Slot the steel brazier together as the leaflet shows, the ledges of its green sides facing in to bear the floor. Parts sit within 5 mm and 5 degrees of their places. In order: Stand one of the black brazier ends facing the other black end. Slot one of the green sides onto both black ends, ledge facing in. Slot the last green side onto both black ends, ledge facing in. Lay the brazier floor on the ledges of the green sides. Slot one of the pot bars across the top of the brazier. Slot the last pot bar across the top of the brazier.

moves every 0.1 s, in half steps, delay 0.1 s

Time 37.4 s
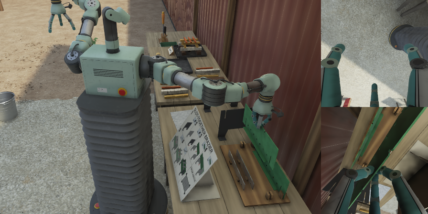C533 R618695519500600500401500489000t500491646i505504646m495504645e553635490 L340625682500600500598500482142t500582647i571459647m429459647e399591657

R424390607502498501500e500446509
R408428619e502476505
R396458626e509492509
R388480627500498500500
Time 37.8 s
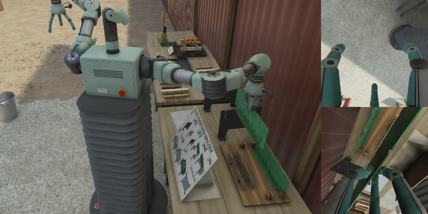C533 R607680535500600500401500488000t500491646i505504646m495504645e552626491 L339625682500600500598500482142t500582647i571459647m429459647e398591657

R385488629
R383492628500498500500
R383492628
R386492632502498501500e568528565
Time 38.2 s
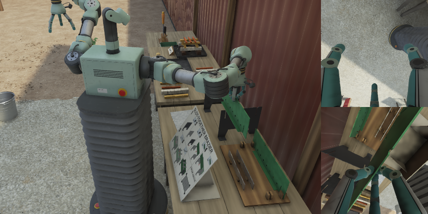C533 R591680554500600499401500488000t500491646i505504646m495504645e555627493 L340625682500600500598500482142t500582647i571459647m429459647e398591656

R391490635502498501500e582534586
R405490642
R424490650502496501500
R456490657
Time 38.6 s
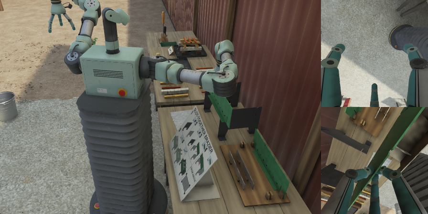C533 R576680575500600500401500487000t500491646i505504646m495504645e565631503 L339625682500600500598500482142t500582647i571459647m429459647e399591656

R488490661
R533490653500498500500
R572490639
R605490618
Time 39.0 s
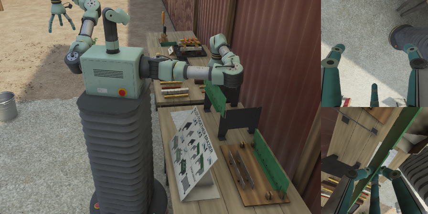C533 R575680598500600500401500485000t500491646i505504646m495504645e579633526 L339625682500600500598500482142t500582647i571459647m429459647e399591656

R629490599503498499500
R643490580
R653490566
R658492556
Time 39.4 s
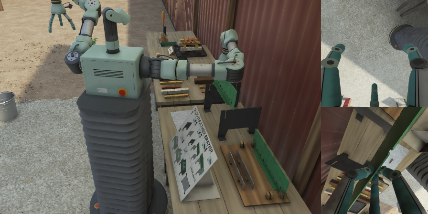C533 R594680614499600500401499484000t500491646i505504646m495504645e584636544 L340625682500600500598500482142t500582647i571459647m429459647e399591656

R660494548e508520615 Le501504503
R657498542
R648502532
R618514521
